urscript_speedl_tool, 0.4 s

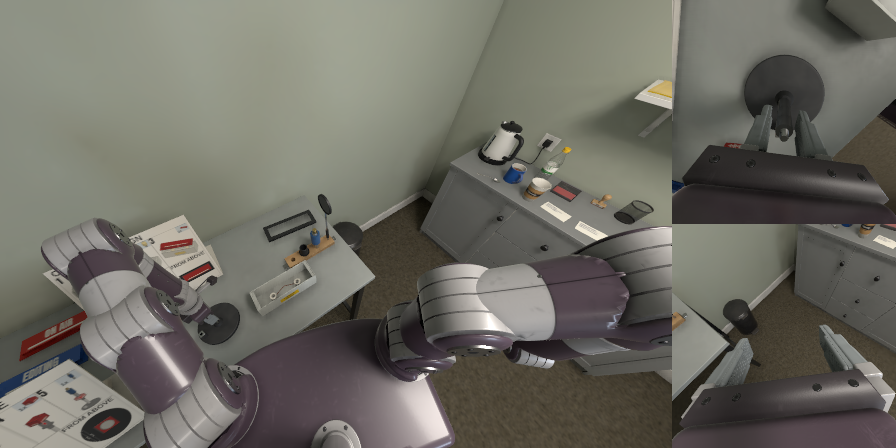R 391 607 243, 19 64 74, 98 -10 -16, 94. L -448 827 230, -1 100 0, 80 1 -60, 34. Base. Camera 919, 0 79 61, 100 0 0

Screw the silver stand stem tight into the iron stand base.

speedl(in_tool([0.000, 0.000, 0.000, 0.00, 0.00, 0.00]), a=5) # right
rq_move(0) # right
speedl(in_tool([0.000, 0.000, -0.001, 0.00, 0.01, 0.13]), a=5) # left
rq_move(255) # left
set_base([0.000, 0.000, 0.000])
